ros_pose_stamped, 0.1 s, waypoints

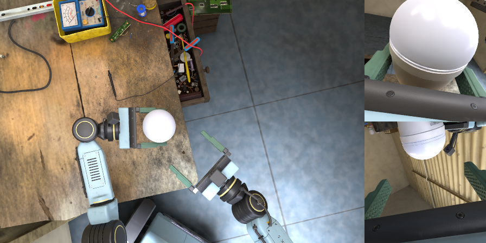R 467 200 194, 19 98 1, -98 19 -1, 110. L 486 303 121, 56 -81 -17, -82 -57 1, 84. Camera 454 202 1010, 9 7 -99, 53 -85 -1
right_pose: {position: {x: 0.4671, y: 0.2003, z: 0.1938}, orientation: {x: -0.454, y: 0.540, z: 0.448, w: 0.549}}
right_gripper: {position: 0.1100}
left_pose: {position: {x: 0.4862, y: 0.3027, z: 0.1210}, orientation: {x: 0.681, y: -0.350, z: 0.568, w: 0.302}}
left_gripper: {position: 0.0840}

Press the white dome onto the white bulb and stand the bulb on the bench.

right_pose: {position: {x: 0.4589, y: 0.1545, z: 0.2011}, orientation: {x: -0.456, y: 0.542, z: 0.451, w: 0.544}}
left_pose: {position: {x: 0.4901, y: 0.3583, z: 0.1027}, orientation: {x: 0.679, y: -0.348, z: 0.571, w: 0.303}}
left_gripper: {position: 0.0741}
